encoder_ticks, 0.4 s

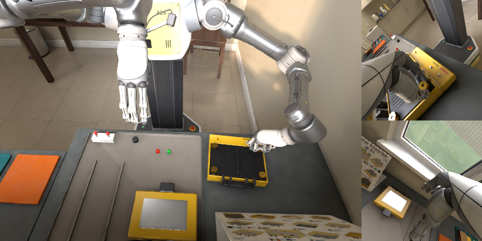R joints 106 40 -67 98 -104 94 -100, 562 39 442, 0 0 -100, 100 0 0, 104, tips 9 -10 133, 25 112 135, 7 113 135, -11 113 131. L joints 12 66 -13 102 104 -92 -87, 454 454 68, 0 0 -100, 32 95 0, 18, tips 15 -32 134, 26 -66 135, 7 -67 135, -11 -45 63. Torso joints 724. Base. Camera 949 150 836, -64 -3 -77, -4 100 0
3258,2499,1290,3162,865,3114,909,104,9,-10,133,25,112,135,7,113,135,-11,113,131,2183,2801,1903,3203,3236,996,1055,18,15,-32,134,26,-66,135,7,-67,135,-11,-45,63,724,0,0,2048

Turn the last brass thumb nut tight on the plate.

3260,2499,1291,3161,867,3115,909,104,9,-10,133,25,112,135,7,113,135,-11,113,131,2070,2821,1997,3279,3208,1159,1296,22,15,-31,134,26,-68,135,7,-69,136,-11,-45,63,722,0,0,2048
